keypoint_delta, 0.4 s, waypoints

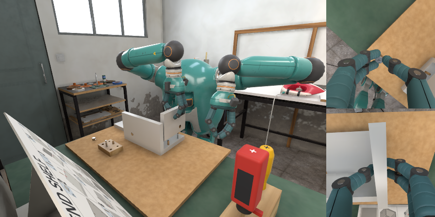R 36 239 635, 0 100 0, 76 0 -65, 12, tips 0 -15 145, 12 14 146, -12 14 146. L 186 281 543, -15 97 -22, -99 -16 -2, 3, tips 0 11 145, 12 -8 147, -12 -11 146. Base. Camera 391, -1 32 95, 100 3 0

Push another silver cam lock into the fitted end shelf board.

R499499500512500492494500507t500526487i500477488m500477489 L489499478476492498464491482t500496499i500503499m500504498 B500500500
